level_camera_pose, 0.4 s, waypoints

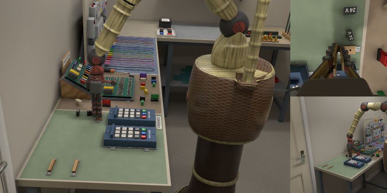R -191 760 1337, 0 100 0, 1 0 100, 8. Base. Camera 797, 2 44 90, 100 -5 0
R452690584500600500501500600008 B500500500

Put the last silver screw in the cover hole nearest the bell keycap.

R456678582500600500501500600000
